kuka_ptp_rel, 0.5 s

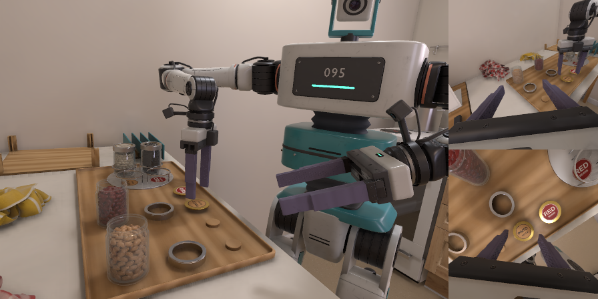R joints 82 68 -90 133 -98 86 -45, 325 -257 64, 0 0 -100, -94 -35 0, 81. L joints 92 64 -116 133 -3 -11 81, 435 41 174, 47 -81 -34, -86 -50 0, 104. Torso joints 388. Base. Camera 854 227 348, -77 -59 -24, -62 79 6

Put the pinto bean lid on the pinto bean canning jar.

R: PTP_REL {A1 -3.72, A2 -0.45, A3 -2.06, A4 -1.01, A5 -4.76, A6 -3.12, A7 0.00}
